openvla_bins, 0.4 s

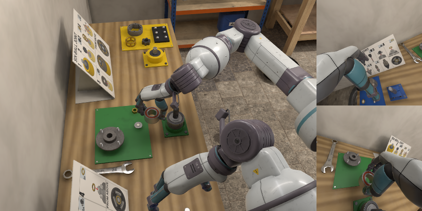R -27 29 1182, -4 65 76, -92 -33 23, 55, tips 21 17 153, 34 93 155, 8 93 154. L 57 222 732, -1 65 76, 96 -22 20, 119, tips 21 14 152, 30 -130 154, 6 -130 154. Base. Camera 1876, 1 -66 -76

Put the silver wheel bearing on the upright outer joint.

182 87 124 129 97 91 86 128 128 128 128 128 128 128 128 128 128 128 128 128 128 128 255 128 128 128 128 128 128 128 128 128 128 128 128
